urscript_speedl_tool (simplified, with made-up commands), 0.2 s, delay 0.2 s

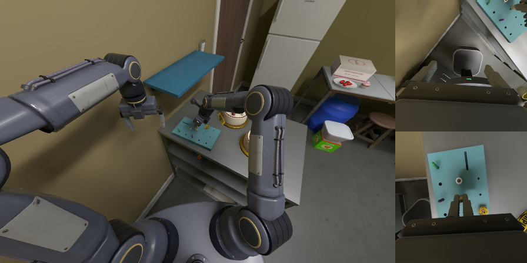R -5 603 558, -32 93 20, 52 0 86, 7. L -197 385 351, 0 100 0, 99 0 14, 110. Base. Camera 694, 0 77 64, 100 0 0

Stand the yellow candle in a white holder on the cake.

right: speedl(in_tool([-0.151, 0.055, -0.150, 0.00, 0.00, 0.00]), a=5)
right: rq_move(255)
left: speedl(in_tool([0.000, 0.002, 0.000, 0.00, 0.00, 0.00]), a=5)
left: rq_move(0)
set_base([0.000, 0.000, 0.00])
